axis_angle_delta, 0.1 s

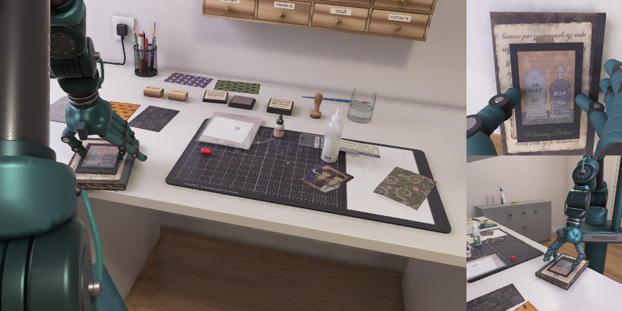R 259 562 39, 18 23 -96, 87 -50 4, 79, tips 0 -37 142, 35 74 147, 12 74 147, -12 47 147, -35 104 128. Camera 20 -313 536, 50 71 -49, 84 -54 6

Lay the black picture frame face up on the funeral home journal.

position: 0.0 0.0 -0.1; rotation: 0.62 0.79 -0.02 0.2; gripper: 7.7; thumb: 0.0 -0.6 0.0; ring: 0.0 -0.1 0.0; little: 0.0 -0.1 0.1
